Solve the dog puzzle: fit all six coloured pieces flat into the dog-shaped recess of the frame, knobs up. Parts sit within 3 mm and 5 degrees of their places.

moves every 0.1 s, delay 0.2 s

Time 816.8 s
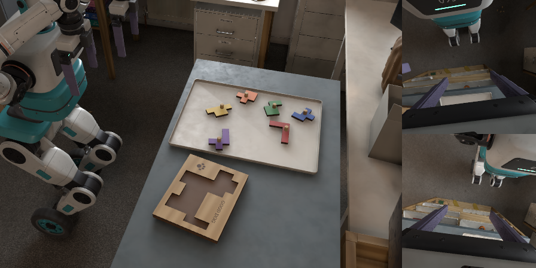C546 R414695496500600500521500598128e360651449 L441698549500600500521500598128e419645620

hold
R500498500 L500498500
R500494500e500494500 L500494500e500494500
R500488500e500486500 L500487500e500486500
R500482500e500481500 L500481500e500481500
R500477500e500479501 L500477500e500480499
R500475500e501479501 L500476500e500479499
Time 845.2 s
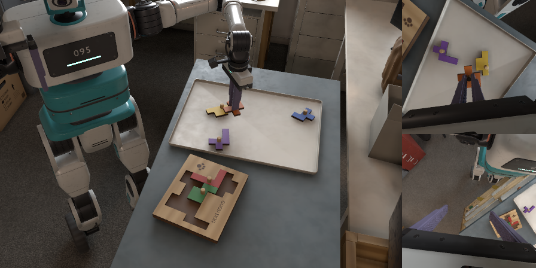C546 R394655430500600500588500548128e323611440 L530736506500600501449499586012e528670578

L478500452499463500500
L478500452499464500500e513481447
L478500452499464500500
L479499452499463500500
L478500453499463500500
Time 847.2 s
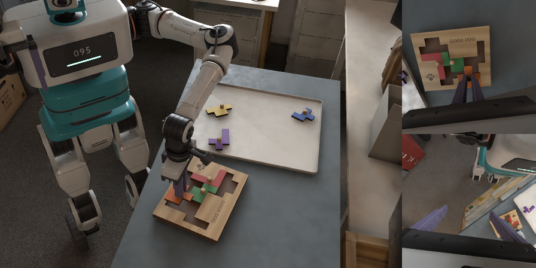C546 R394655430500600500588500548128e323612440 L489739423500600500463500407012e517657491

L500504500
L499509501
L500511501
L500510500
L500508500
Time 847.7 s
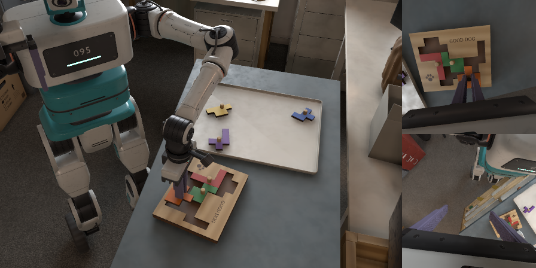C546 R394655430500600500588500548128e323612440 L489741423501600500463500407012e517658490

L500506500
L500505500
L500505500
hold
hold
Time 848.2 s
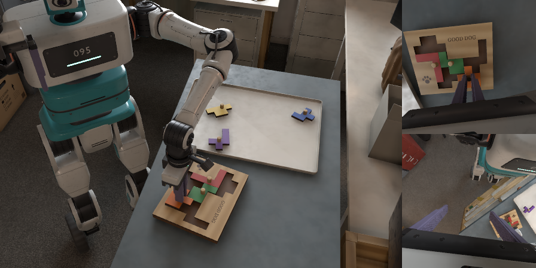C546 R394655430500600500588500548128e323612440 L489745423500600500463500407012e517660490

hold
L500502500
L499503500500500500511
hold
hold
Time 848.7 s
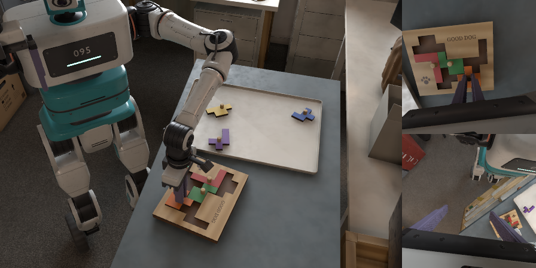C546 R394655430500600500588500548128e323612440 L489746423500600500463500407012e517661490

hold
hold
hold
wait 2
L500492501
L501484504500500500517
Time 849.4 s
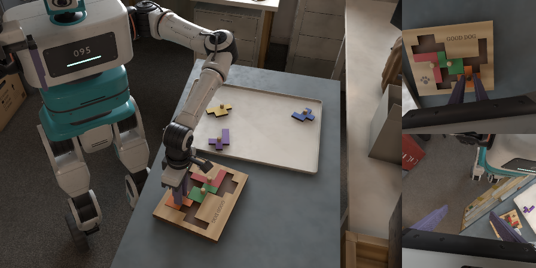C546 R394655430500600500588500548128e323612440 L489746423500600500463500407023e517661490

L506479517
L511478533500501501500
L516485548501502501500
L518494557501503501500
L519499561501503502500
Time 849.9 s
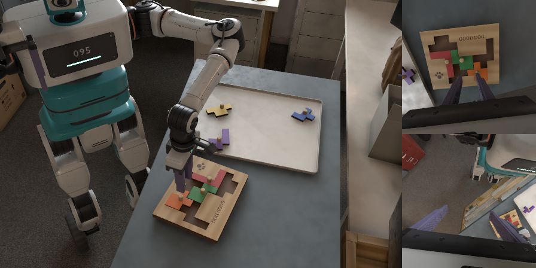C546 R394655430500600500588500548128e323612440 L494737436500600500461500408040e525655502

L519500561501503502500e520500559
L519501561502503502500
L519500561502503501500
L520501562502503501500
L520501562502503502500
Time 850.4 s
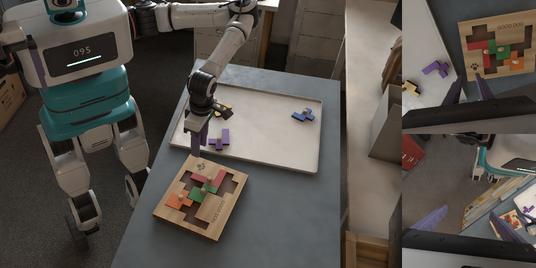C546 R394655430500600500588500548128e323612440 L504736469497600501456499410040e536657536

L520500561502503502500
L519501561502503501500
L519502561502503501500
L520503561
L519506558502502501500
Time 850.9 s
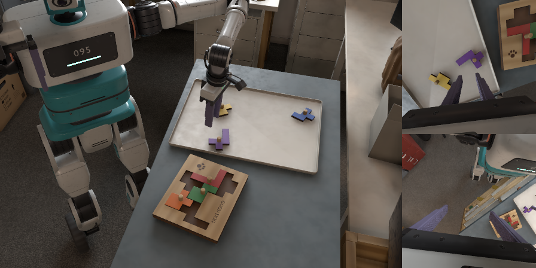C546 R394655430500600500588500548128e323612440 L515737502494600502452499413040e530669574

L517509553502503501500e463526545
L513509539
L508507525501501500500
L505504512502501500500
hold
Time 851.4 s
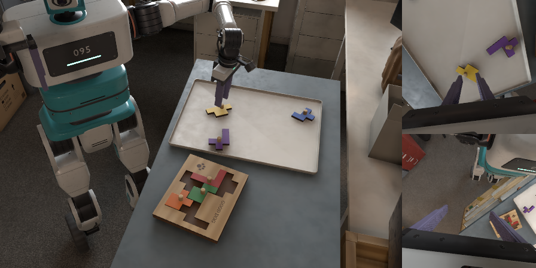C546 R394655430500600500588500548128e323611440 L523740525493600503449499414040e513680597

hold
L500500501500500500500
hold
hold
L500504499
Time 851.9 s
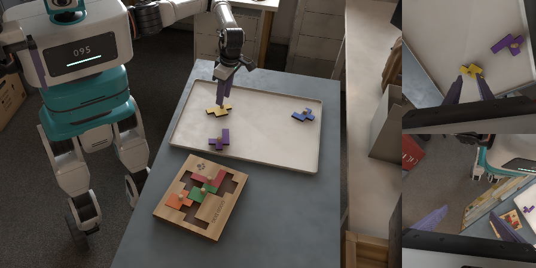C546 R394655430500600500588500548128e323611440 L524741526493600504448500414040e513680597

L500508499
L500514500
L500518500
L500515500
L500510500
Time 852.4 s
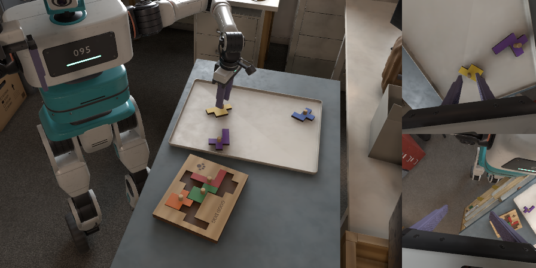C546 R394655430500600500588500548128e323611440 L523747526493600504448500414040e513679597

L500505500
hold
hold
L500500500500500500460
hold
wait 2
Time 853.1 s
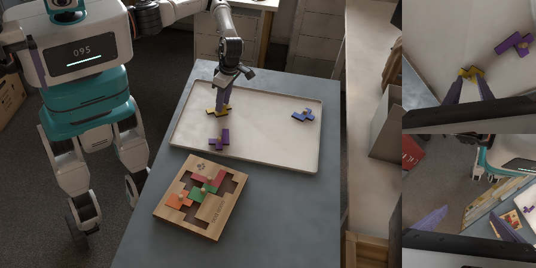C546 R394655430500600500588500548128e323611440 L523749526493600504448500414040e513679597

hold
hold
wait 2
L500492500
L500484498e501504498
L500475491500498500500
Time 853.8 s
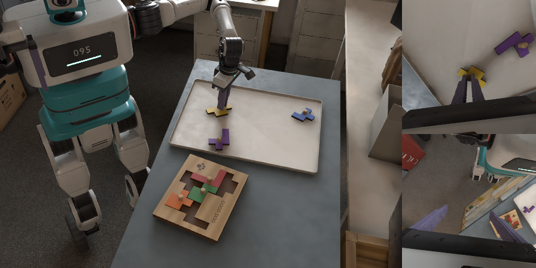C546 R394655430500600500588500548128e323611440 L523749526493600504448500414012e513679597

L500471482500496500500
L501477464500491500500
L501486448500486501500
L501494440501484501500
L501498439500484500500
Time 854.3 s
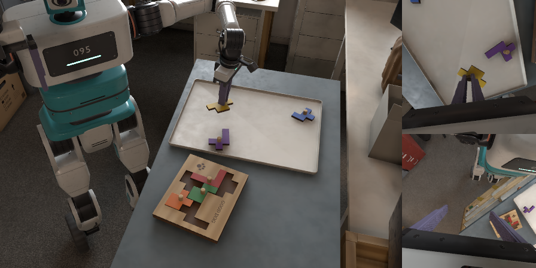C546 R394655431500600500588500548128e323611440 L524736514493600503457500410012e525673584

L501500439499483499500
L501500438498483500500
L501501438499483500500e511481443
L501501439499483500500e505481440
L502501438499483499500e500486441
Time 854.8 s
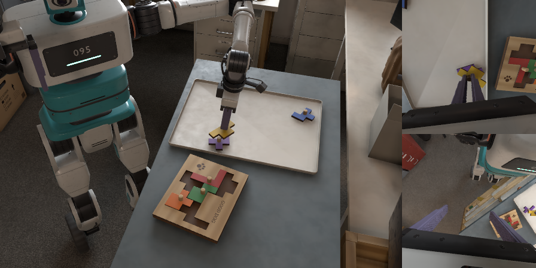C546 R394655430500600500588500548128e323611440 L523735481491600502487501401012e536660551

L502502439499484499500
L501505442499485499500
L501506448499486500500
L501506462498489500500
L502505477498493499500
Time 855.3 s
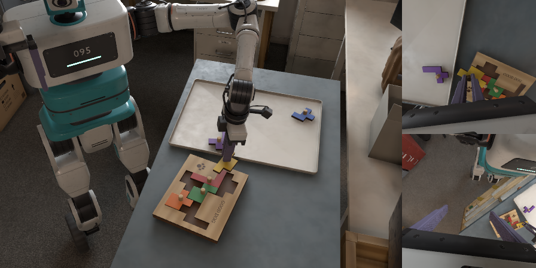C546 R394655430500600500588500548128e323612440 L523737448492600500517502402012e533656520

L502503490499497499500
hold
hold
hold
hold
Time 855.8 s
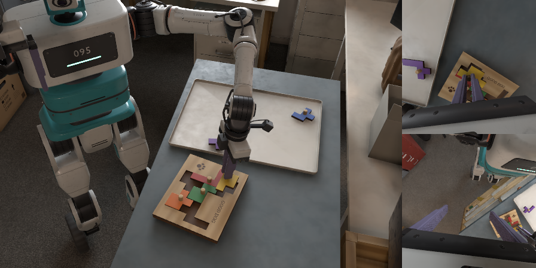C546 R394655430500600500588500548128e323612440 L523739440492600498526500403012e532657515

L501504500
L501509500
L501511500
L500510500
L500508500
L500506501
